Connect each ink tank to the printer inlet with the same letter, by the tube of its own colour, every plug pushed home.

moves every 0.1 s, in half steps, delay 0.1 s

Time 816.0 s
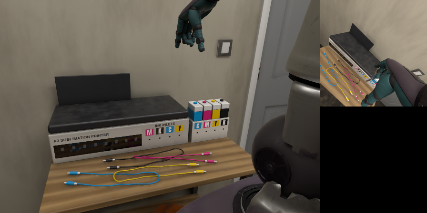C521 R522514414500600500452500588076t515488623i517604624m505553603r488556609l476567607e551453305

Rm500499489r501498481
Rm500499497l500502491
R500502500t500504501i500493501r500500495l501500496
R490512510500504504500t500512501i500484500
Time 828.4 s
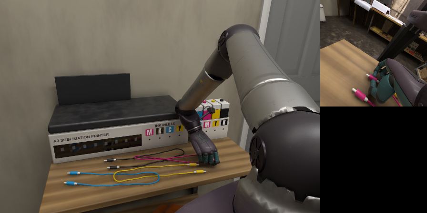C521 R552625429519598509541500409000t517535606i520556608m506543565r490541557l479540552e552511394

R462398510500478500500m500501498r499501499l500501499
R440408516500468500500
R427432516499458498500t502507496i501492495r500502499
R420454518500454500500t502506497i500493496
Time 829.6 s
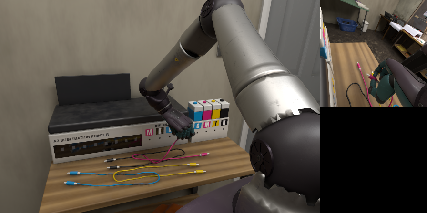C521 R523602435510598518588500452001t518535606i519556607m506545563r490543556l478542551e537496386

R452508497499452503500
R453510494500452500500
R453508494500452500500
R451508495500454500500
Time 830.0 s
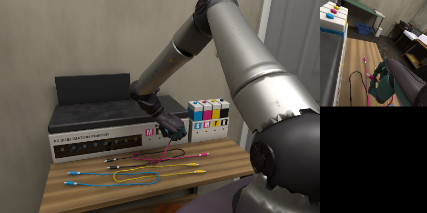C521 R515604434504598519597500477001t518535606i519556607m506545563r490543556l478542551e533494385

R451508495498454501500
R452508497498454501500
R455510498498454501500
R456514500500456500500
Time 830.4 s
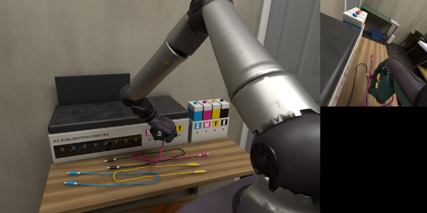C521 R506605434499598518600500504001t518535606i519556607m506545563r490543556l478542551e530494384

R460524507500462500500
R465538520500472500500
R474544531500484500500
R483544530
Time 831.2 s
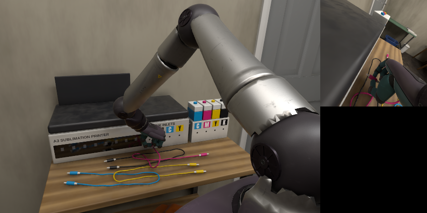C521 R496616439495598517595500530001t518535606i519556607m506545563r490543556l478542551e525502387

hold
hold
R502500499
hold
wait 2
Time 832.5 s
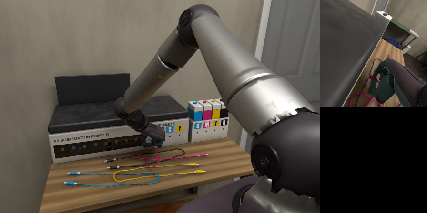C521 R496616440494598517594500533001t518535606i519556607m506545563r490543556l478542551e525502387

R498498517500488500500
R496498518500492500500
R498498513
R498498508
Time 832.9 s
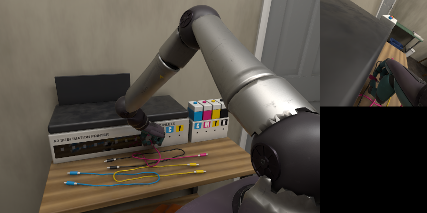C521 R495616443493598516592500540001t518535606i519556607m506545563r490543556l478542551e525502387

R498498505
hold
R500498504
R500498504
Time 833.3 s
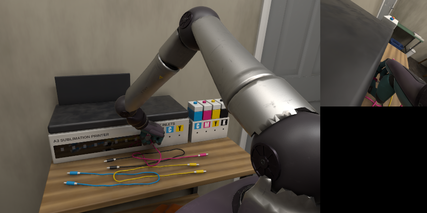C521 R495615445493598516592500540001t518535606i519556607m506545563r490543556l478542551e525503387

hold
R500500504t501507497i501492496
R500500504t502509496i502491495
R498498505t502511495i502489494
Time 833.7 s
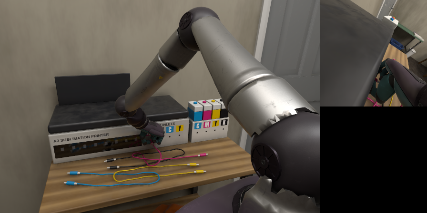C521 R495616445493598516592500540001t517535606i519556607m506545563r490543556l478542551e525503388

Rt503513494i503488493
Rt503514492i503486491
R499498503t503515491i503485490
hold
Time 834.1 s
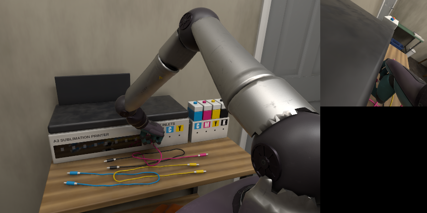C521 R495616445493598516592500540000t517536605i519556607m506545563r490543556l478542551e525503388

Rt503515492
hold
hold
R497498506500502500500
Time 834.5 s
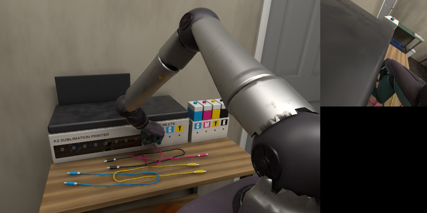C521 R495616446493598516592500540000t517536605i519556607m506545563r490543556l478542551e525503388

R494498510500506500500
R495498515500508500500
R492496518500508500500
R491496521500508500500
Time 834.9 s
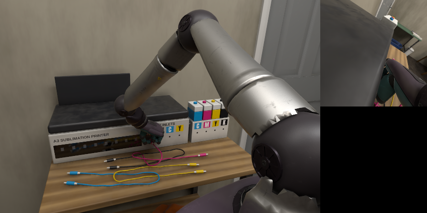C521 R494616446494599516593500537000t516536605i519556607m506545563r490543556l478542551e525504388

R491496524501506502500
R491496521501504502500
hold
hold
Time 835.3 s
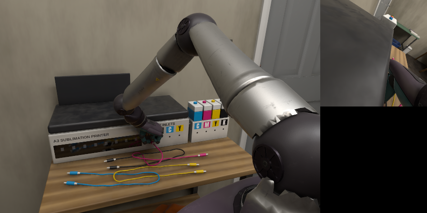C521 R494616447494599516594500533000t513536605i519556607m506545563r490543556l478542551e524506389

R493496516500502500500
R491494517500504500500
R490494515500506500500
R490494515501506502500
R489496513501508502500
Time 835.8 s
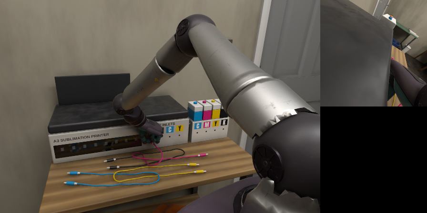C521 R494616448495599516595500531000t513536605i519556607m506545563r490543556l478542551e523507389

R489496513501508502500
R487496514500506500500
R487494514500506500500
hold
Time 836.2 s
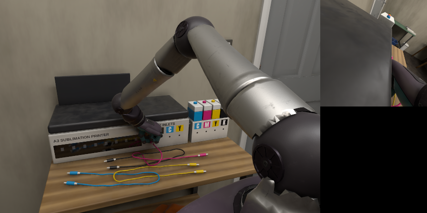C521 R493616448495599516597500526000t513537604i519556607m506545563r490543556l478542551e523508389

hold
hold
hold
R500498500500500500500t502507496i501491495
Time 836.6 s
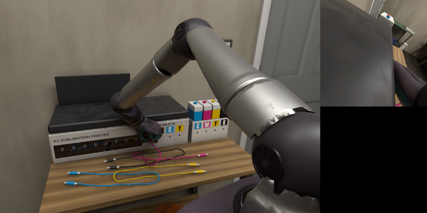C521 R493615449496599517597500524000t514536605i519556608m506545563r490543556l478542551e522509389

R504498495t499500500i500499500
Rt500498500i500502500
R504500495t500496502i500504500
Rt500496500
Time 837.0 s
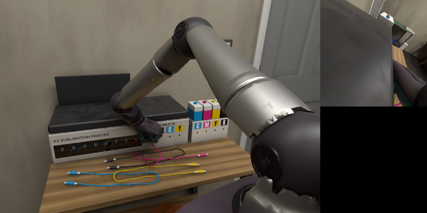C521 R493615449496598517597500524002t514535605i519558608m506545563r490543556l478542551e522508389

R504496495t500497500
R505482493t502499500i500503500m500499503r500498502l500499502
R506466487500502500500t502498501i499504500m500499506r500499504l500499503
R514446476500506500500t502498501i499504500r500497505l501497504e510454481
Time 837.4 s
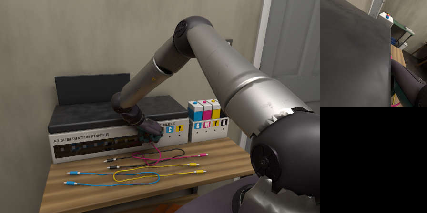C521 R493614448496599517597500524007t515531606i518562608m506544564r490542557l478541552e523507389

R525438467500512500500t502498500m500500506r500499506l501499505
R542448469502524499500m500500506
R558470476502534499500r500501503l500500503
R567490485503542501500m500500503r500500502
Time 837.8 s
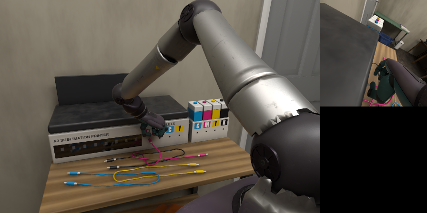C521 R498605443497598518599500516010t517529606i517565608m506543572r490540563l479540557e525499386

R572498489503546501500r500500502l500500502
R569500488503548501500
R569502488502548499500
R569502488502548499500
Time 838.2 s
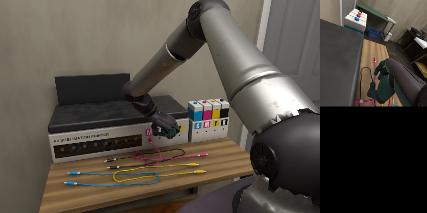C521 R510605441502598520599500489010t517529606i517565608m506543574r490541566l478539559e530498386

R570502490502546499500
R570500490502546499500
R570500490503546498500
R570500490503548498500
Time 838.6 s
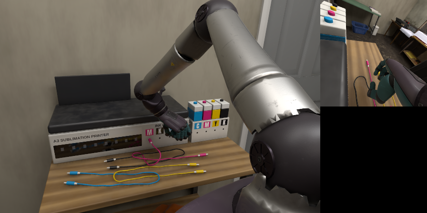C521 R521605440508598519593500463010t517529606i517565608m506543574r490541566l478539559e535498387

R570502490503548498500
R572504489502548499500
R572512489502546499500
R569530488502538499500
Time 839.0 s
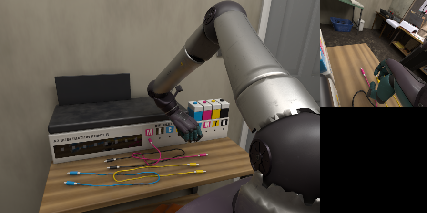C521 R533606438514597518579500438010t517529606i517565608m506543574r490541566l478539559e540499389

R560550489502530499500
R545556490
R530548492
R514528497500502500500
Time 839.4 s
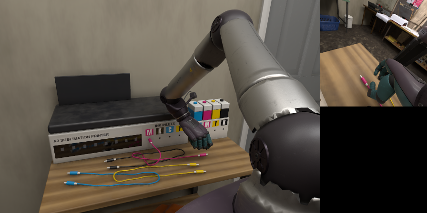C521 R543614437517597516568500426010t517529606i517565608m506543574r490541566l478539559e545504391

R505514497
hold
hold
R501498497
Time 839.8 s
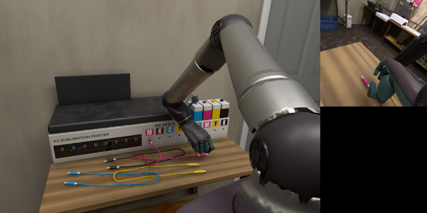C521 R544616436517597516567500426010t517529606i517565608m506543574r490541566l478539559e546506392

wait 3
R506512506500494500500t500497501i500502500
R510526513502488499500
R512538516502486499500t500498500
R511540515502488499500
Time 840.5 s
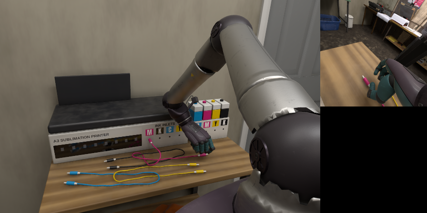C521 R545618437517597517569500428013t517527607i517567608m506543574r490541566l478539559e546507393

R507536508
R505532504500496500500t500505500i500495500
R502522499
Ri501495500
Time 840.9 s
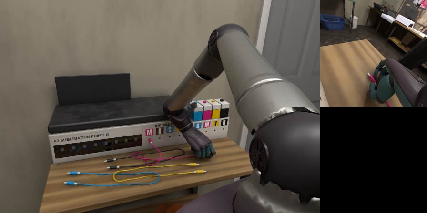C521 R546625439517597518573500432013t517527606i517566608m506543574r490541566l478539559e545512394

R501504497i501495500
Rt501501500i501495500
Rt500502500i500495500
Rt500499500i500499500
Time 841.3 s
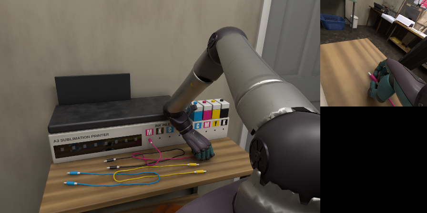C521 R546626439516597518573500432005t517531606i518560608m506543574r490541566l478539559e545513395

Rt501505497i501494496m500500499r500500499l500500499
Rt501512493i502489492m500500497r500500497l500500497
Rt502517491i503485490l501500497
Rt502514493i503488493m500500497r500500497
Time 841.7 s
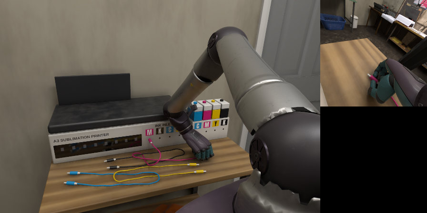C521 R546626439516597518573500432001t518534605i519556606m507543573r490541564l478539558e545513395

Rt502515493i503486492m500500497r500500497l501501498
Ri503485492m500500497l500500498
Rm500500497r500500497l500500498
Rm500500497l500500498
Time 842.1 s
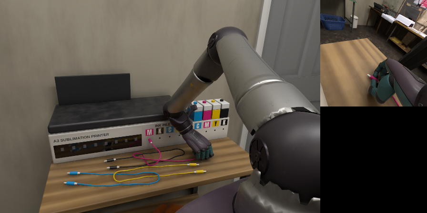C521 R546626439516597518573500432000t518536605i519556607m507544569r491541561l479540555e545513395

Ri503485490m500500497r499501497l500501498
hold
Rm500500497l500501498
Rm500501498r500501498
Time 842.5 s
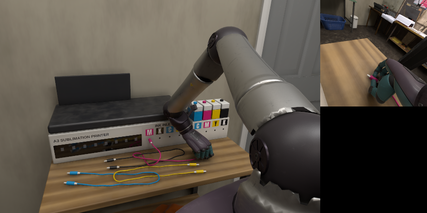C521 R546626439516597518573500432000t517535605i519556607m507544565r490541558l479541553e545513395

R502486499
R502464499
R503434501500494500500
R507408505500486500500
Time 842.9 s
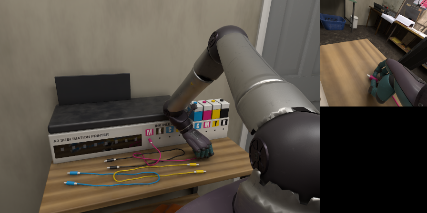C521 R546624440516597518573500432000t517535605i519556607m507544563r490542556l478541551e546512394

R515412510500474500500
R520436514498464501500
R523468517498458501500e507460480
R524484518497454499500
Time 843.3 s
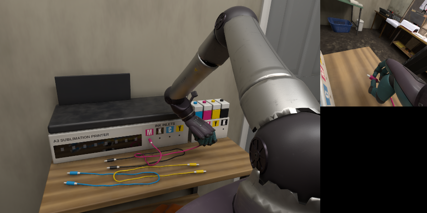C521 R548611441514597520581500441000t517535605i519556607m507545563r490542556l478541551e548501390

R525490520498454501500
R525492520500454500500
R527494519500454500500
R527494519500454500500
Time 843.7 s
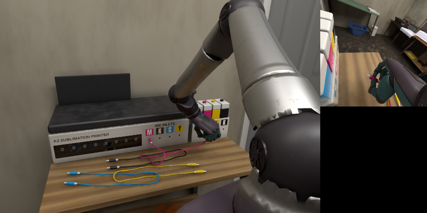C521 R552609445508597521594500465000t517536605i519556608m507545563r490542556l478541551e550496387

R525492520498454501500
R525492520498454501500
R525492520498454501500
R524494518500452500500
